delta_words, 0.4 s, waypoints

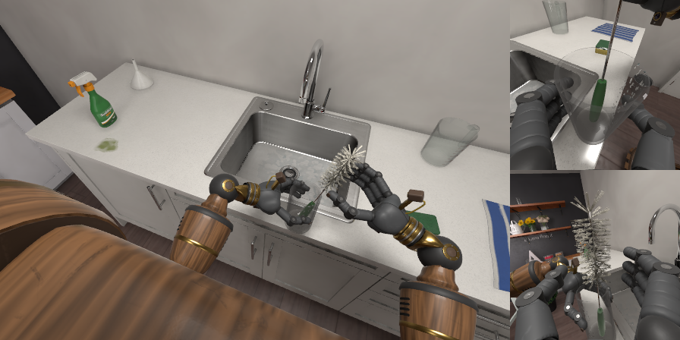R 208 479 344, -74 -18 65, 64 11 76, 84, tips 0 -52 145, 23 50 147, 0 50 147, -23 50 147. L 135 624 376, 91 41 5, 5 0 -100, 76, tips 0 50 145, 23 -40 147, 0 -44 147, -23 -44 147. Camera 724, 0 78 63, 100 0 0

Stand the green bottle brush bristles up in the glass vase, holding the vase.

R right 50 up 4 near 42 tipaway 0 open 1t500500500i500500500m500500500r500500500 L up 1 close 15t500471496i500516498m500517499r500516499
